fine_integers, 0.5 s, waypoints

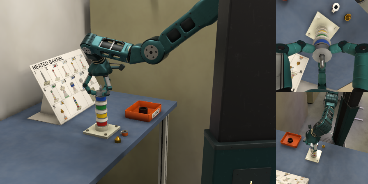R 393 424 169, 0 1 -100, -87 49 0, 35, tips 0 -26 136, 22 13 135, -23 13 136. Base. Camera -1011 436 652, 94 -11 -32, -12 -99 0
39336,42421,16909,-15866,27101,90,3514,0,-2601,13570,2214,1278,13539,-2255,1302,13612,0,0,0

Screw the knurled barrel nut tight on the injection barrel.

39292,42333,16944,-9469,29920,54,2086,0,-2094,13379,1519,881,13246,-1451,799,13212,45,-3,0
